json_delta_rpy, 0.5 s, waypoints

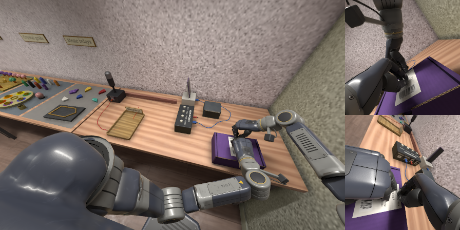R 603 -83 95, 1 1 -100, 21 98 1, 0, tips 14 43 123, 22 49 125, 4 49 125, -12 51 122, -28 90 109. L 545 -98 95, 55 17 -82, -78 -24 -58, 0, tips 15 -43 124, 24 -51 126, 6 -51 125, -10 -41 65, -21 -39 59. Base. Head 30 44. Camera 101 40 627, 62 36 -70, 50 -87 0

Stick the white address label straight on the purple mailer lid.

{"right": {"position": {"x": 0.7, "y": -1.1, "z": -7.8}, "rotation": {"roll": -0.3, "pitch": 0.2, "yaw": 0.0}, "thumb": {"thumb_x": 2.2, "thumb_y": 11.8, "thumb_z": -4.6}, "index": {"index_x": -1.4, "index_y": -7.0, "index_z": -2.2}, "middle": {"middle_x": 0.2, "middle_y": -1.4, "middle_z": -0.6}, "ring": {"ring_x": 0.0, "ring_y": 0.7, "ring_z": 0.0}, "little": {"little_x": 0.2, "little_y": 0.1, "little_z": 0.1}}, "left": {"position": {"x": -15.2, "y": -3.9, "z": -7.5}, "rotation": {"roll": 0.1, "pitch": 0.2, "yaw": 0.1}, "thumb": {"thumb_x": 1.6, "thumb_y": -7.6, "thumb_z": -2.6}, "index": {"index_x": -1.2, "index_y": 5.0, "index_z": -2.0}, "middle": {"middle_x": -0.1, "middle_y": 5.1, "middle_z": -2.3}, "ring": {"ring_x": 0.0, "ring_y": 0.0, "ring_z": -5.3}, "little": {"little_x": 0.6, "little_y": -0.8, "little_z": -4.7}}, "base": {"forward": 0.2, "left": 0.0, "turn_left": 0.0}}
